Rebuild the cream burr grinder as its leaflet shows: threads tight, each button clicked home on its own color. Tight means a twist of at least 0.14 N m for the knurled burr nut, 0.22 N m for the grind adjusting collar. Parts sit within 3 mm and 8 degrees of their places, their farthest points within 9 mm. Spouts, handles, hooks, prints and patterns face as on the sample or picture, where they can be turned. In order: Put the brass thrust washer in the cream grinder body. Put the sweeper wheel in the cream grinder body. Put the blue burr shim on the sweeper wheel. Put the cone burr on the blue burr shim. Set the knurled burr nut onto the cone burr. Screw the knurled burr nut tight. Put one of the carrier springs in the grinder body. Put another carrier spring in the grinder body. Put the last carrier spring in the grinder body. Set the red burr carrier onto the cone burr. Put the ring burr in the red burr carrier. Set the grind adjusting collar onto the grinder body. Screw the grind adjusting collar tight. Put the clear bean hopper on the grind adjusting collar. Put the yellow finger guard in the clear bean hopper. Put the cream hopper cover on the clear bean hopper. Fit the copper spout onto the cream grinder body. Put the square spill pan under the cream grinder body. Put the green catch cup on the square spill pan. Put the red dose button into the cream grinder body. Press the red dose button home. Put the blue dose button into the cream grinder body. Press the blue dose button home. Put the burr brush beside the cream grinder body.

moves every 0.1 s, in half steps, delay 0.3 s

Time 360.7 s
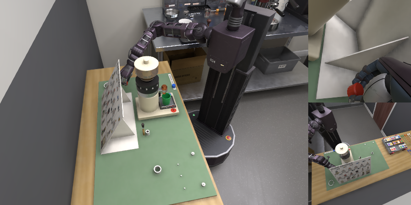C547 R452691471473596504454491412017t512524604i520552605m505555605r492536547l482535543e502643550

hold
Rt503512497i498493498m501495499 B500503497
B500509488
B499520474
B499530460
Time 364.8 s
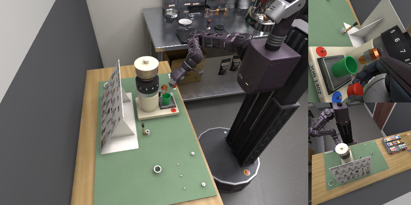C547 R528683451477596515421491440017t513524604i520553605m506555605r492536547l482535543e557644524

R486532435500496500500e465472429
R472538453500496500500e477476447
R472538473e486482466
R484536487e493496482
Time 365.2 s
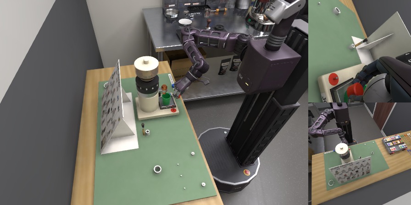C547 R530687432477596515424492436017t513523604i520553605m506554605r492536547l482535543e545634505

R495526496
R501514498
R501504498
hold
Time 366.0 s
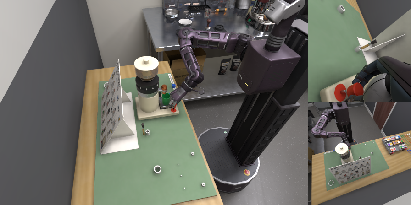C547 R525695428477596514425492435017t513523604i520553605m506554605r492536547l482535543e543633500

R500510496488500488500
R499512497486500487500
R499512497489500489500
R501510498
R502510496
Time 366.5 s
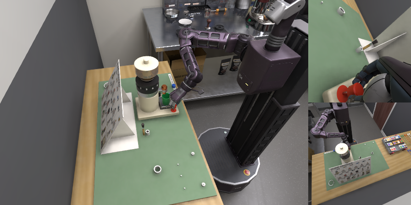C547 R525697427483598508424492435017t513523604i520553605m506554605r492536547l482535543e544635503

R501510498
R503512499
R503512499t500513496i499493498m499495498
R503514499
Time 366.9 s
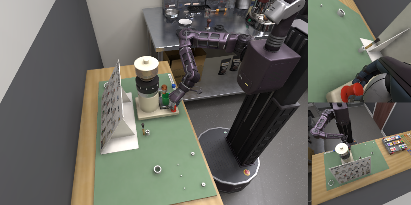C547 R525700427487599505424493436017t513523604i520553605m506554605r492536547l482535543e544636504

hold
hold
hold
hold
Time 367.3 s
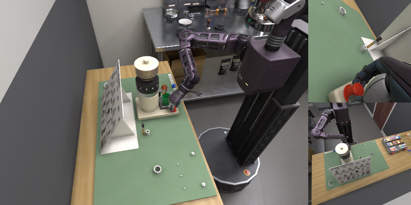C547 R525702427486599505424493436017t512524604i520553605m505555604r492536547l482535543e544638504

hold
hold
R504498500
hold
Rt503512497
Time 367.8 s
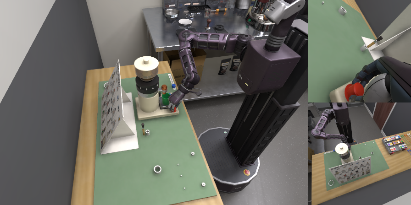C547 R525702427486599505424493436017t512524604i520553605m505555604r492536547l482535543e544638504

hold
hold
Rt501508499i499495499m500496499
Rt500502500i500499500m500499500
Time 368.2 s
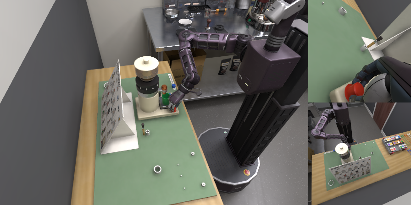C547 R525702427486599505424493436017t512524604i520553606m505555605r492536547l482535543e544638504

Rt500498500i500501500m500501500
Rt500496500i500503500m500503500
Rt500495499i500505499m500505499
Rm500504500
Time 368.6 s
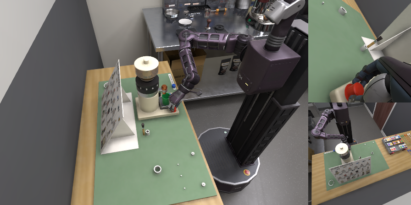C547 R525702427486599505424493436019t512523605i521554606m505556605r492536547l482535543e544638504

R501498498t500498500i500505500m500502500r500499501l500500501
Rr500498503l500500502
Rr500499505l500498504
Rt501500500r500499504l500499502
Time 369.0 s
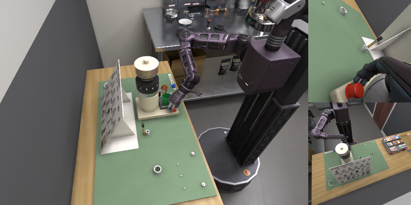C547 R525702427487599505424493436029t512519604i521559605m505561605r492536547l482535543e544638504

Rl501499504
R503498499i499499499r500500502l501499503
R503494499499500497500r500501503
R501486498497500492500t500499500r500500503
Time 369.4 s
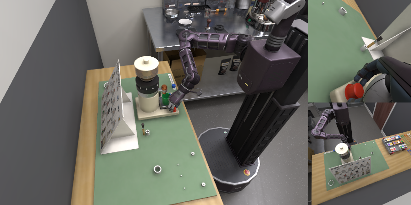C547 R525702427486599505424493436030t512519604i521561606m505561605r492534552l482533548e544638504

R498478499496500485500l500500501e502474510
R498472499493498482500e504466515
R502476501494498482500
R509484508
R516492513
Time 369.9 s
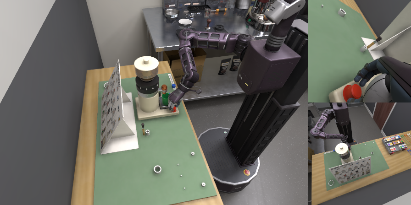C547 R525699427494600502424497436030t512518604i520560605m505561605r492534555l482533550e545634506

R521498518
R519504517
R511510509
R504512502
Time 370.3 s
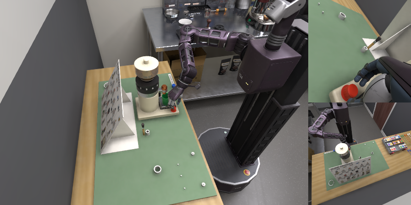C547 R527696429499600500424500435030t512518604i520560605m505561605r492534555l482533550e546632509

R501518498
R501520498
R503524499i500501501
R504532502m501501501
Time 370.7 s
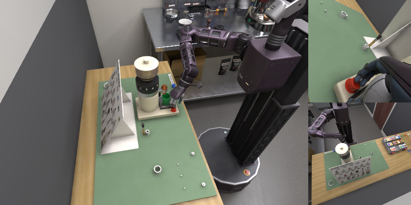C547 R529698431499600500424500435030t512518604i520560605m505561605r492534555l482533550e547634510

R504536502i501503502m501502502
R504538502
Ri501504502m501503503
R504534502i501505502m501504503
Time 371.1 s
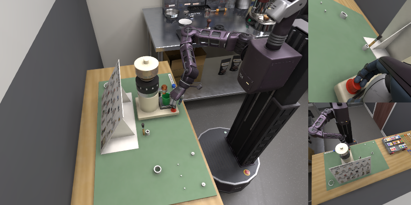C547 R529699430497600498424497435028t512518604i519558604m505559604r492534555l482533550e547635511

R505522504506500492500i502506502m501505503
R505504504i502507503m501505504
R504478502m501505503e498472499
R503462499i501505501
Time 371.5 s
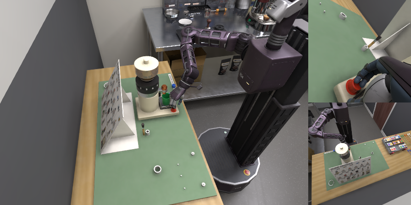C547 R528699430496600498424496435027t512518604i519558604m505558604r492534555l482533550e547635511

R502464496i500499499m500500499
Ri499497499m499498499
Ri499497499
Rm499498499
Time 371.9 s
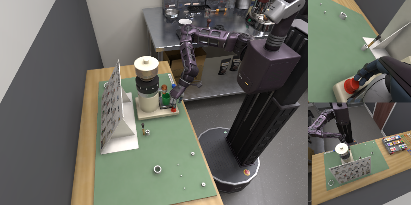C547 R529694431500600500424499435033t512518604i521564607m506564607r492534555l482533550e547630511

hold
hold
R506498476500506500500t500499500i500502500m500502500
R512496457500510500500
R515490454500510500500
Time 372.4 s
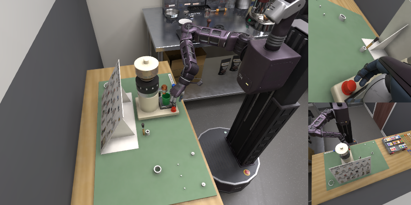C547 R529693431500600500424500435030t512518604i520561605m505561605r492534555l482533550e547630511

R513484471500510500500
R511480500500510500500
R506478527499512502500
R504474552499516502500e520482541
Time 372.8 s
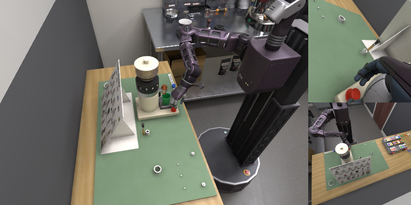C547 R531692424500600500420500439033t512517604i520563605m505563605r492534555l482533550e544630503

R501472568500522500500e528478557
R500472587501530498500e538480568
R497472599500534500500
R496478605502536501500
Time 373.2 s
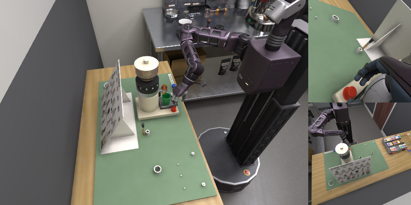C547 R532687430500600500415499448033t512517604i520563605m505563605r492534555l482533550e547627511

R495486609502538501500e561484576
R492500610503538499500e564488569
R491512607500538500500e569504568
R489526606500536500500
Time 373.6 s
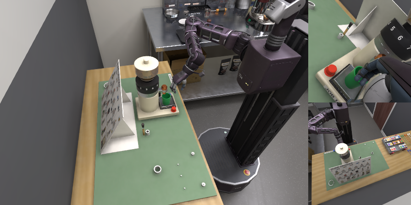C547 R531682451500600500405500470033t512517604i520563605m505563605r492534555l482533550e558625527

R488536599500532500500
R488544584503526499500
R491544566503520499500
R493540543502512501500
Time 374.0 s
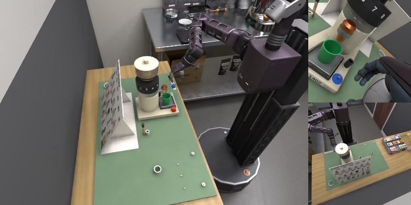C547 R529686473500600499400500495033t512517604i520563605m505563605r492534555l482533550e572628539

R497532523500508500500
R499520506
R499510502
hold
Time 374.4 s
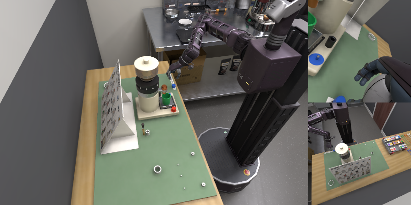C547 R527694485500600500400500507033t512517604i520563605m505563605r492534555l482533550e578631543

hold
hold
hold
hold
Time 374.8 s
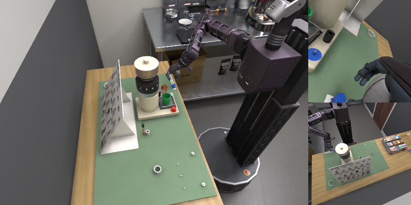C547 R527696486500600500400500508033t512517604i520563605m505563605r492534555l482533550e578632543

R499500497
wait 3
R508518497
R513538495502500501500
R512552497
R505554498
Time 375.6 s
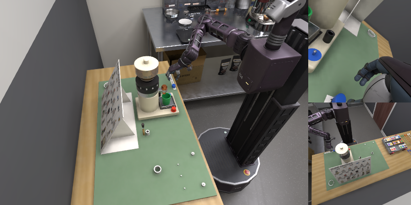C547 R527696486500600500400500508033t512517604i520563605m505563605r492534555l482533550e577632543

R503546499
R501532498
R503518499
R501506498
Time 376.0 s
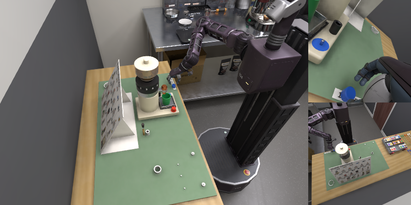C547 R528707485500600500400500508033t512517604i520563605m505563605r492534555l482533550e575636541

R501500498
hold
hold
Rt501505500i500495500m500495500
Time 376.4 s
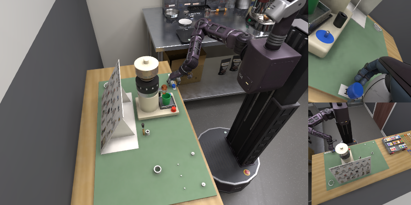C547 R528710485500600500400500508033t512517604i520563605m505563605r492534555l482533550e574637541

hold
Ri500495500m500495500
Rt500503500i500495500m500495500
Rt500503500i500495500m500495500
Rt500503500i500495500m500495500
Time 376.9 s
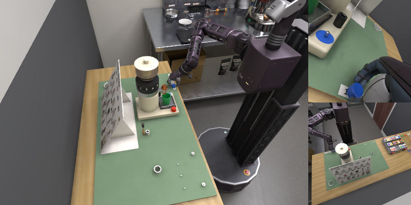C547 R528710485500600500400500508024t513521604i520558605m505558605r492534555l482533550e574637541

Rt500499500i500498500m500499500
Rt500505499i499498499m500498499
Rt501510498i499497499m500497498r500500498l500500498
Rt501514497i499495499m500495498
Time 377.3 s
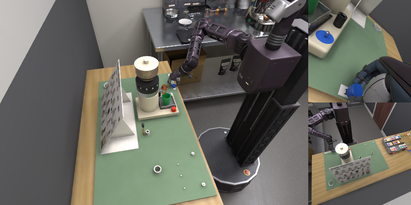C547 R528710485500600500400500508020t513521605i520554606m505554606r492534555l482533550e574637541

Rt501512497i499495499m500495498r500500497l501500498
Rt501512497i499493498m500493498l501501498
Rr500500498
Rr500500498l500500498
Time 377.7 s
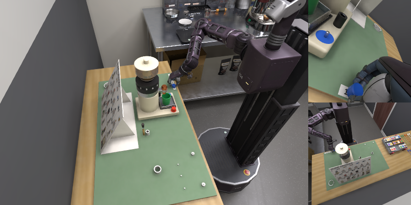C547 R528710485500600500400500508018t513523604i520554606m505554605r492534553l482533548e574637541

Rr500500498l500500498
R501496498
R501484498r499500498l500500498
R500470496500498500500
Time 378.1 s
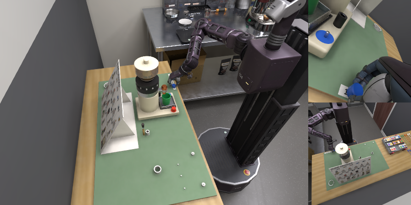C547 R528710485500600500400500508018t513523604i520554605m505554605r492534551l483533546e574637541

R498454488500494500500
R492444477500490500500r500501499l500501499
R484442456500486500500
R477446436500482500500
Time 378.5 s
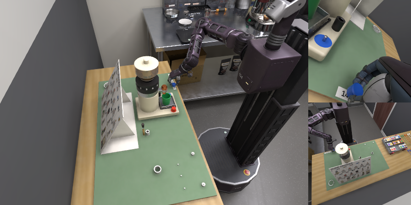C547 R528705485500600500400500507018t513523604i520554605m505554605r491534549l482533544e575635541

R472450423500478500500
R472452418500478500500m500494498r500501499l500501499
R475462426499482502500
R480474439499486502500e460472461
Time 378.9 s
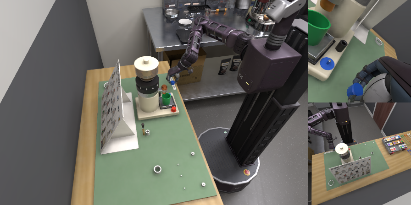C547 R524694474500600500400500495018t513523604i520554605m505554605r492535548l482534543e569631537

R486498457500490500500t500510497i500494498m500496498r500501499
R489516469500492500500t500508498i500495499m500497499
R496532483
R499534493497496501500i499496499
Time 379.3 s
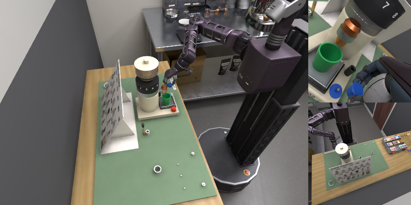C547 R519689461500600500401500484017t513523604i520554605m505553605r492536547l482535542e560627529

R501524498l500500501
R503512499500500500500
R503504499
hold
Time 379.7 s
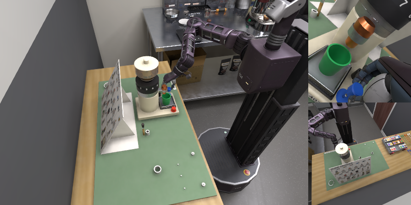C547 R518695459500600499402499481018t512523604i520554606m505553606r492536547l481535543e558630527

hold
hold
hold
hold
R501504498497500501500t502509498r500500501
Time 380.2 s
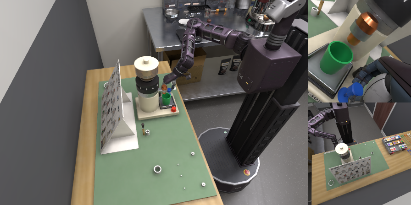C547 R519695459500600500402500482018t512523604i520554606m505553606r492536547l481535543e558630527

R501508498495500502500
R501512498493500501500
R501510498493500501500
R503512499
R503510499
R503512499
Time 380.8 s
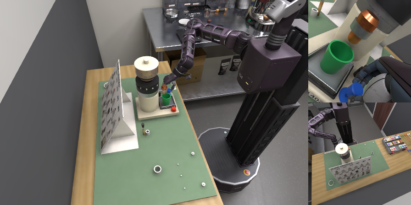C547 R518697459499600496402498482018t513523604i520554606m505553606r492536548l481535543e559632528

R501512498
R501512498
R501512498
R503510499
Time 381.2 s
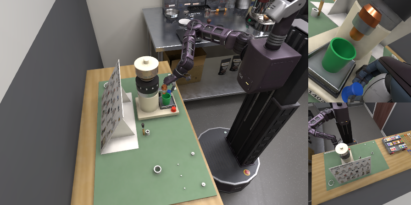C547 R519700459499600495402498482018t513523604i520554606m505553606r492536548l481535543e559634528

hold
hold
hold
hold
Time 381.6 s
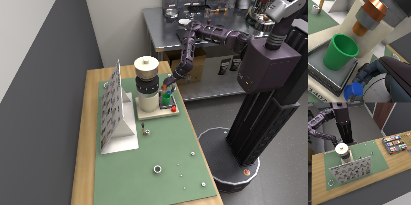C547 R518702459499600495402498482018t513523604i520554606m505554606r492536548l481535543e559635528

hold
hold
R503500497
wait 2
Rt501507498
Rt500503499i500498499m500498499
R503498499t500499500i500501500m500501500
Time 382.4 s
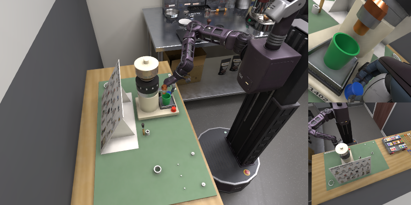C547 R519702459499600495402498482018t513524604i520554606m505554606r492536548l481535543e559635528

Rt500497500i500503500m500503500
Rt501495500i500505500m500505500
Rt500494500i500506500m500506500r500500501l501499502
R501498498t500497500i500504500r500500503l500499502
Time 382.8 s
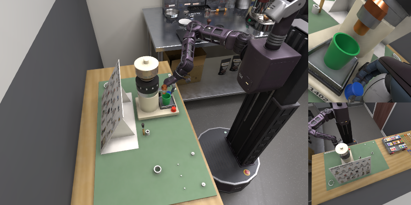C547 R519702459499600495402498482020t513523604i521556606m505555606r492536548l481535543e559635528

Rm500502500r500499504l501498504
Rl500499503
Rr500498504l500500502
R501498498l500500501
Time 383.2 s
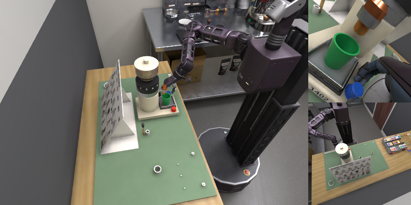C547 R519702459499600495402498482031t513517604i521561606m505561606r492536550l482534545e559635528

Ri499499499r500499503l500500501
R501496498l500500501
R501490498503500499500l500500501
R503480499504500500500l501499502
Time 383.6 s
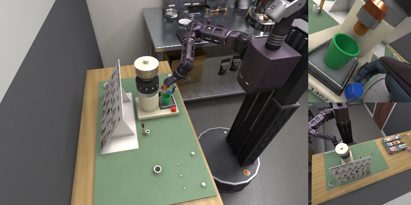C547 R519702459499600495402498482031t513518604i520561606m505561606r492534554l482534548e559635528

R503474497507500499500
R502472496509500499500
R510478498e496482498
R519486502e504488506
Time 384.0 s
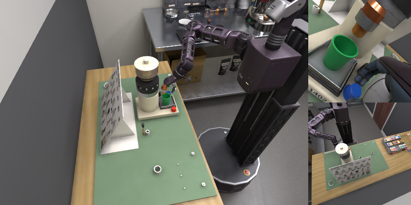C547 R519699459499600497402498482030t513518604i520560605m505561606r492534555l482533550e558633527

R526496505
R526502505
R519508502
R509512499
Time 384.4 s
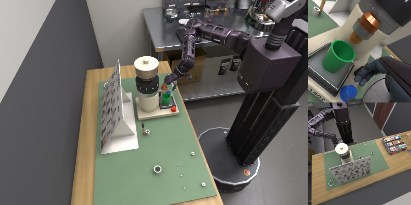C547 R521696460499600500402499482030t513518604i520560605m505561606r492534555l482533550e559631528

R503516499
R501520498
R501522498
R503526499i500501501
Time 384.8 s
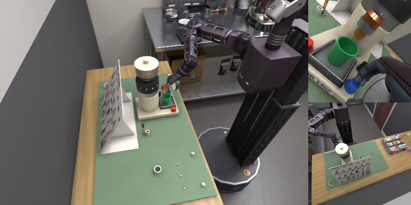C547 R524697460499600500402499482030t513518604i520560605m505561606r492534555l482533550e559632528

R504532500
R504536500
R504536500i501503502
hold
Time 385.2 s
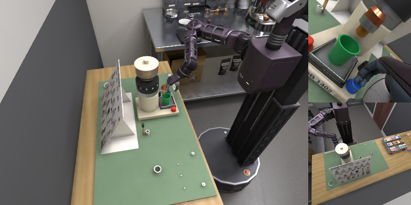C547 R523699460497600499402497482029t513518604i519559604m505559604r492534555l482533550e559634528

R504526500m500503502
R506512501i502504503m501504503
R504488500i502505502
R503462499i502504502
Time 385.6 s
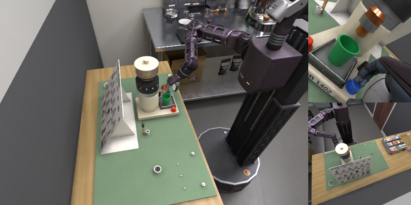C547 R523699460495600499402495482028t513518604i519558604m505559604r492534555l482533550e559634528

R501458498i500501500
R503474497i499498499m499499499
Rm499498498
hold
